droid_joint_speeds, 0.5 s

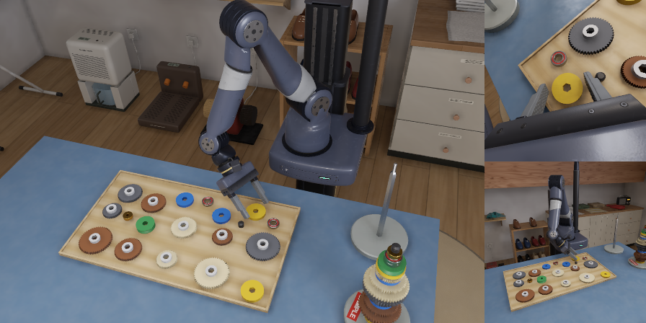R joints 40 40 115 57 55 30, 383 -70 34, 32 63 -71, 90 -44 1, 67. Torso joints 468. Base. Camera 1192 248 1017, -67 -29 -68, -34 94 -6

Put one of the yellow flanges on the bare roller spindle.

[0.00, 0.07, -0.01, 0.04, -0.04, -0.06, 0.39, -0.001, 0.000, 0.000, 0.000]
